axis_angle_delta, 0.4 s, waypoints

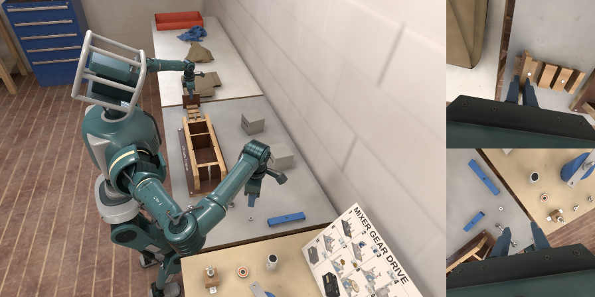R 378 -395 293, 0 -1 -100, -57 -82 0, 42. L 473 590 88, 1 0 -100, -18 -98 0, 9. Base. Camera 51 -904 1065, 29 68 -68, 92 -39 1

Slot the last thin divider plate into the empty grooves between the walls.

right position: 0.0 0.0 0.0
left position: 0.0 0.0 0.8; gripper: 0.0
base: 0.0 0.0 0.0
